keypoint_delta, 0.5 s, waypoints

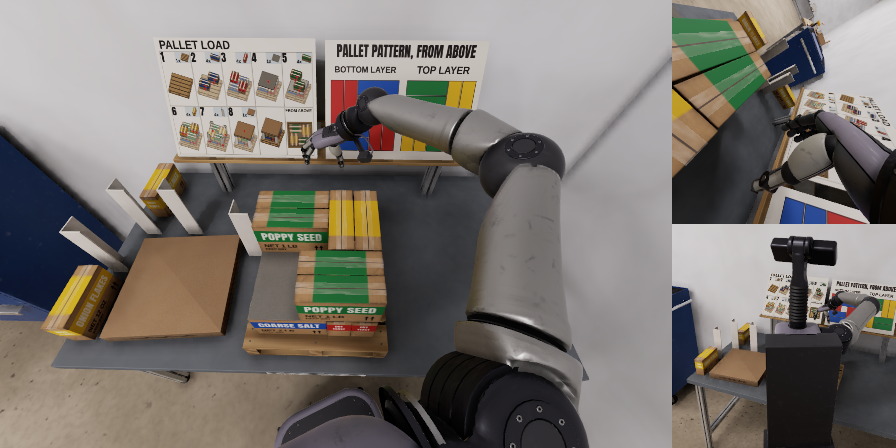R -31 451 541, -4 98 21, -99 -6 12, 74, tips 12 -4 105, 18 82 105, 4 83 105, -11 83 102. Base. Head -23 53. Camera 788, 0 80 60, 100 0 0

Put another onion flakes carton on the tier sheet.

R499501500505500499496499500t500500500i500500500m500500500r500500500 B620592576
